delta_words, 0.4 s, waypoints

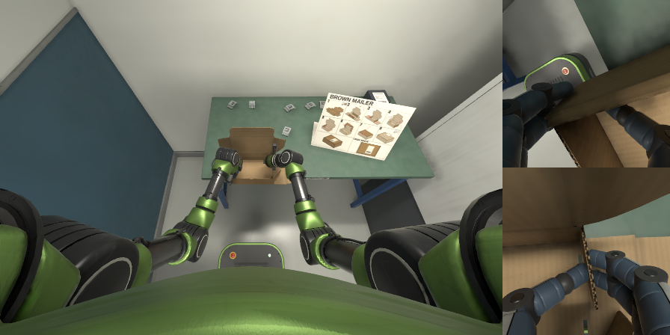R 118 863 496, 9 88 47, 100 -10 -1, 0, tips 0 -4 140, 12 8 146, -12 9 147. L -102 877 398, -18 96 -23, 54 29 79, 26, tips 0 24 145, 12 -21 146, -12 -18 144. Base. Head 0 62. Camera 913, 0 88 47, 100 0 0

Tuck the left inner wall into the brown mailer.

R right 1 down 18 near 6 tipnear 1t500521488i500477489m500475487 L right 1 down 1 away 1 tipaway 0 close 19t500482495i500510497m500506499 B500500500
